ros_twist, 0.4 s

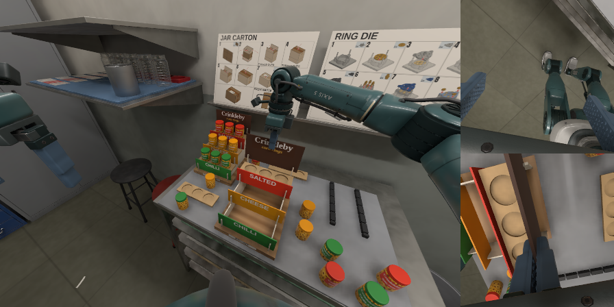R 560 -170 273, 0 0 -100, 87 -50 0, 2. L 296 294 394, 0 0 -100, 0 -100 0, 110. Base. Head -2 36. Camera 117 -4 562, 81 -3 -59, -4 -100 0

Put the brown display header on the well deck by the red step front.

right_twist: {linear: {x: 0.000, y: 0.000, z: -0.025}, angular: {x: 0.00, y: 0.00, z: 0.00}}
right_gripper: {position: 0.000}
left_twist: {linear: {x: 0.000, y: 0.000, z: 0.000}, angular: {x: 0.00, y: 0.00, z: 0.00}}
left_gripper: {position: 0.110}
cmd_vel: {linear: {x: 0.000, y: 0.000}, angular: {z: 0.000}}
head: {pan: 0.00, tilt: 0.00}
